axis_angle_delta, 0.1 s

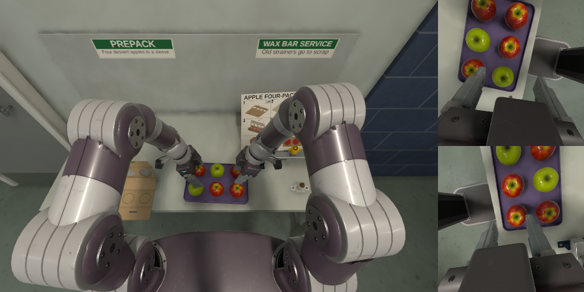R 380 -74 191, -1 33 -94, 100 -1 -1, 48. L 383 77 193, 1 -34 -94, -100 -1 0, 82. Base. Head 0 53. Camera 16 -1 859, 60 0 -80, 0 -100 0

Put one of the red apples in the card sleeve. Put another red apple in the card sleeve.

right position: 0.8 -0.2 -0.6; rotation: -0.02 0.02 -1.00 1.5
left position: 0.9 0.6 -0.6; rotation: -0.78 0.62 0.07 0.1
base: 0.0 0.0 0.0
head: 0.0 -0.2
